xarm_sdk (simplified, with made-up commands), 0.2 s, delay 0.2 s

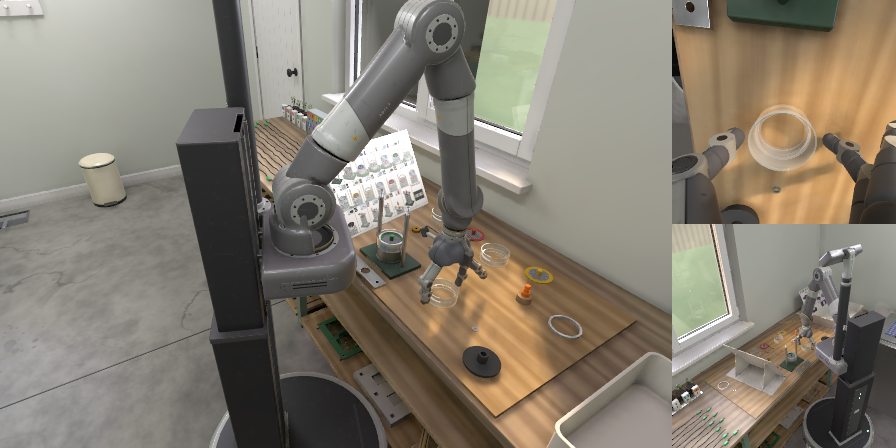R 433 51 49, 0 0 -100, 91 42 0, 103, tips 0 -64 176, 30 125 157, 0 62 178, -30 125 157. Base. Camera 26 -730 780, 12 84 -53, 99 -14 0
arm.set_servo_cartesian([433.0, 50.5, 49.1, -179.8, -0.1, 114.5])
arm.set_gripper_position(577)
arm.move_thumb(0.0, -64.4, 175.6)
arm.move_index(30.3, 124.6, 157.1)
arm.move_middle(0.0, 62.3, 177.9)
arm.move_ring(-30.3, 124.6, 156.9)
base.move(0.0, 0.0, 0.0)

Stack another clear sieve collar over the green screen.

arm.set_servo_cartesian([433.2, 50.5, 49.2, -179.8, -0.1, 114.5])
arm.set_gripper_position(423)
arm.move_thumb(0.0, -51.0, 175.7)
arm.move_index(30.3, 124.9, 156.9)
arm.move_middle(0.0, 46.1, 176.9)
arm.move_ring(-30.3, 124.5, 157.1)
